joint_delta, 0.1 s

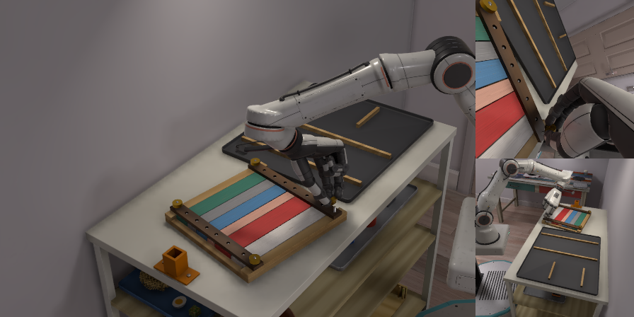R joints -25 30 82 -69 141 62, 486 156 78, -45 13 -88, -20 -98 -4, 10, tips 22 51 175, 33 80 177, 9 86 178, -14 61 79, -31 59 72. Torso joints 379. Base. Camera 140 1529 1132, 33 -77 -55, -93 -36 -4

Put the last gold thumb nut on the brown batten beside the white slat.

R467452556527399577490t499509497i500498500m499493497r500500500l501500501 B500500500
